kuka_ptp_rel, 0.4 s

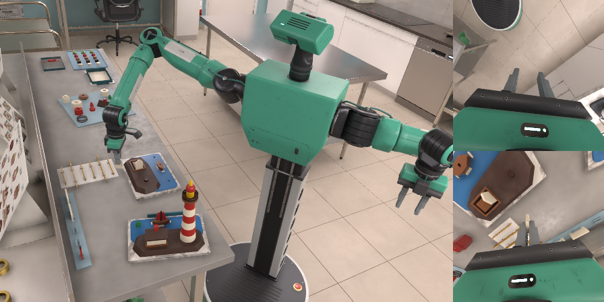R joints 45 104 -75 115 -93 59 -104, 336 -589 149, 1 1 -100, 89 45 1, 5. L joints 106 100 -78 134 -71 111 -142, 306 449 411, 0 -2 -100, 1 100 -2, 40. Torso joints 807. Base. Camera 1270 295 1085, -76 -33 -56, -46 88 10

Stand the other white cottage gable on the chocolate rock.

R: PTP_REL {A1 -0.06, A2 10.16, A3 -9.58, A4 3.90, A5 1.47, A6 -9.18, A7 -23.61}
R: GRIP(0.0)
L: PTP_REL {A1 -0.30, A2 0.21, A3 -0.46, A4 0.23, A5 -0.52, A6 -0.56, A7 -0.17}
SET_torso({t1 3.9})
